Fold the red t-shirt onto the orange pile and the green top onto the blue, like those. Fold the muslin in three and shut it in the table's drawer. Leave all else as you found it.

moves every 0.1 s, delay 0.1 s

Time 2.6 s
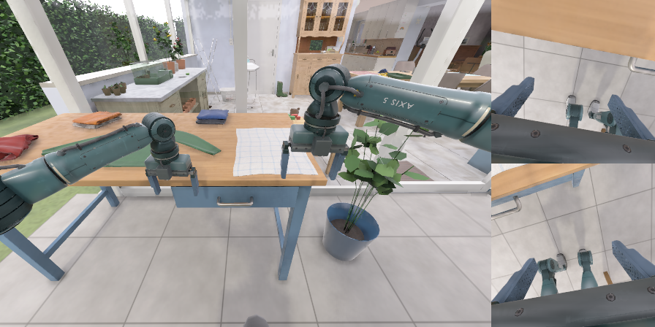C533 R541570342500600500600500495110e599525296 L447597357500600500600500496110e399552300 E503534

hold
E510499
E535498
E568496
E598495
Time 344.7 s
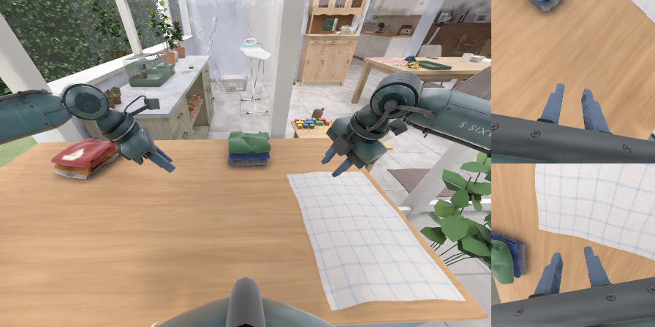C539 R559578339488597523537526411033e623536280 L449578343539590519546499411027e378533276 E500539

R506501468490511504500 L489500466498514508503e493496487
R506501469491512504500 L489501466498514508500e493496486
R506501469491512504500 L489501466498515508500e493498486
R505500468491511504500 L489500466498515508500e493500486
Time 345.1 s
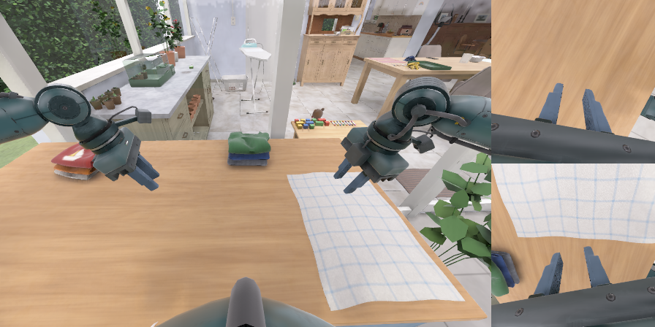C539 R561579326485598512519515403033e627537273 L444579328532594509525501403030e375532269 E500539

R505500468491511504500 L489500466498515507503e494500486
R506500468490511504500 L489500466498515507500
R506500471491510504500 L489500469498514507500
R503500482494506502500 L493500481499508505500
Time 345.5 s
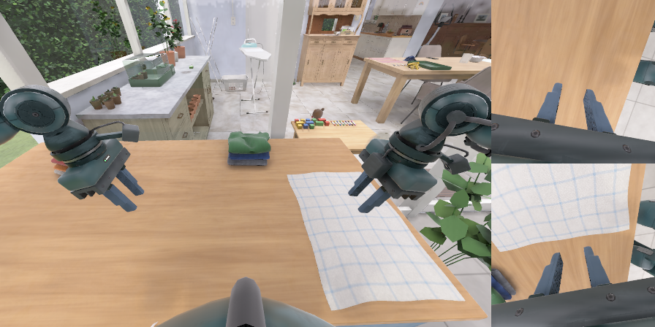C539 R564578312480598501503502400033e631537264 L440579313522597501503500400033e372533263 E500539

hold
hold
R500500501500500500500 L500500501
hold
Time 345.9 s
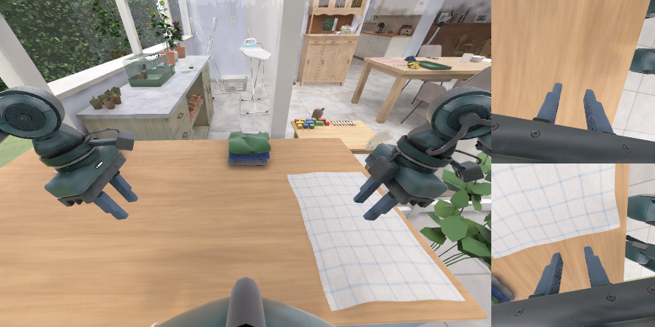C539 R564579310479598500501500400033e631537263 L439579312521598500501500400033e372533262 E500539

B495495500
L500500500 B487487501
B480479501
B478476501
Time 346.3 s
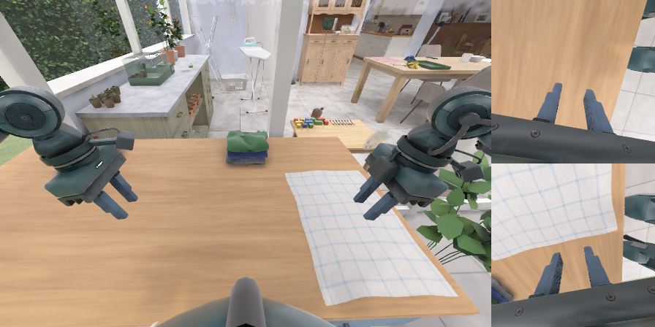C539 R564578310480598500501500400033e632537263 L439579311521598500501500400033e372533262 E500539

B480479500
B487486500
B495494500
B500497501
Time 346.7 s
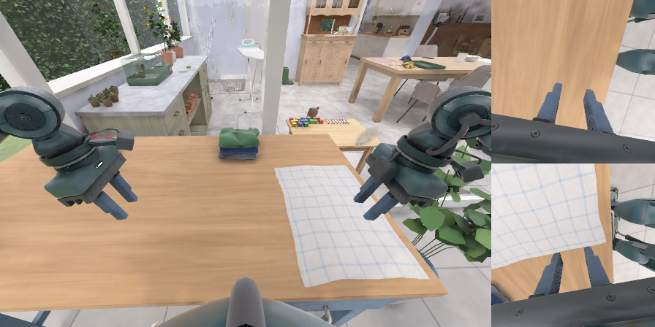C538 R564578311479598500501500400033e631538263 L439578312521598500502500400033e371533263 E500539

B501495500
B501489500
B500484500
B500480500
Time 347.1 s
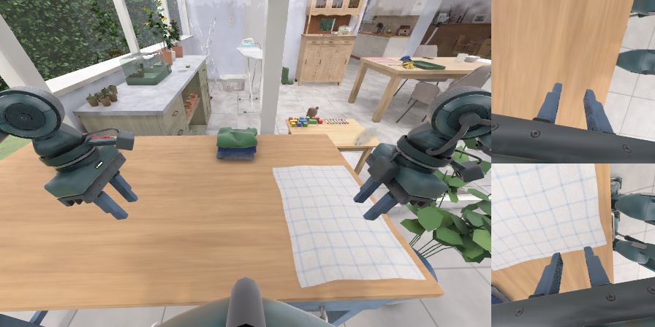C539 R564578310480598500501500400033e631537263 L439579312521598500502500400033e372533262 E500539

B499476499
B499473500
B499470500
B500468500
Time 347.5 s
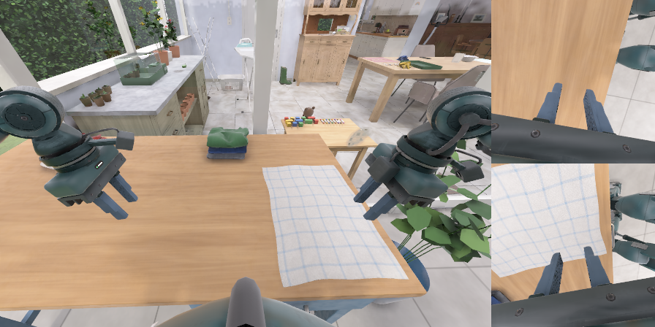C539 R564578310480598500501500400033e631537263 L439579312521598500502500400033e372533262 E500539

B500466499
B500464499
B499463500
B499462500
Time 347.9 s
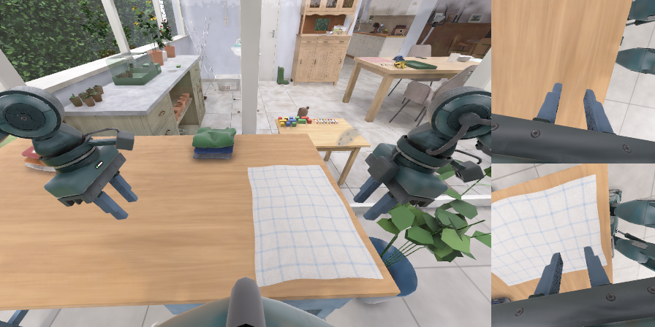C539 R564578310479598500501500400033e631537263 L439579311521598500502500400033e372533262 E500539

B500462500
B500463500
B500464500
B499465499
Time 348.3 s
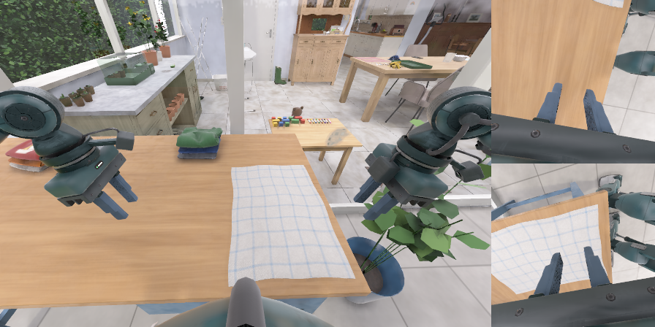C539 R564578310479598500501500400033e631537263 L439579311521598500502500400033e372533262 E500539

B499467499
B500469500
R500500500 B500472500
B500475500
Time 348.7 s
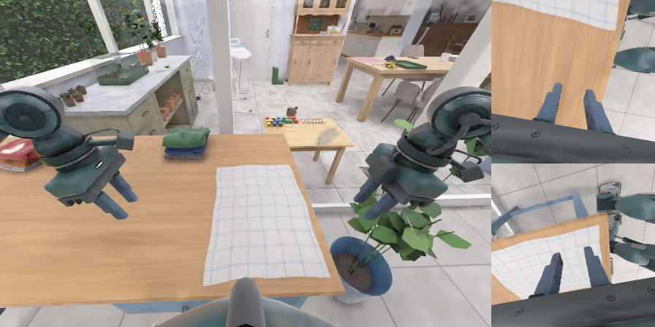C539 R564579310479598500501500400033e631537263 L439579311521598500502500400033e372533262 E500539

B500479500
B500483500
B500487500
B500491500
